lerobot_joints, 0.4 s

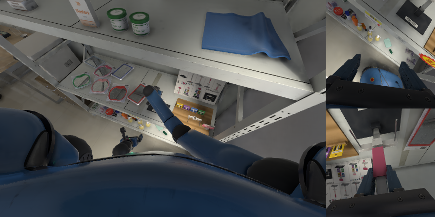R joints -40 32 65 -30 -77 57, 620 99 997, 57 -16 -81, 26 96 0, 30. L joints 4 -49 135 0 -54 -171, 263 228 948, 53 4 -85, 20 -98 8, 94. Torso joints 801. Base. Camera 95 7 1709, 48 5 -88, 11 -99 0
{"right_j1.pos": -40.2, "right_j2.pos": 31.8, "right_j3.pos": 65.0, "right_j4.pos": -30.1, "right_j5.pos": -76.7, "right_j6.pos": 57.3, "right_grip.pos": 32, "left_j1.pos": 3.7, "left_j2.pos": -48.8, "left_j3.pos": 134.6, "left_j4.pos": -0.3, "left_j5.pos": -54.0, "left_j6.pos": -170.9, "left_grip.pos": 100, "t1.pos": 800.9, "forward.pos": 0.0, "left.pos": 0.0, "turn_left.pos": 0.0}

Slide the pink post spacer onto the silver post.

{"right_j1.pos": -40.2, "right_j2.pos": 31.8, "right_j3.pos": 63.3, "right_j4.pos": -30.2, "right_j5.pos": -75.0, "right_j6.pos": 58.1, "right_grip.pos": 50, "left_j1.pos": 3.7, "left_j2.pos": -48.7, "left_j3.pos": 134.6, "left_j4.pos": -0.3, "left_j5.pos": -54.1, "left_j6.pos": -171.0, "left_grip.pos": 100, "t1.pos": 800.8, "forward.pos": -0.1, "left.pos": 0.0, "turn_left.pos": 0.0}
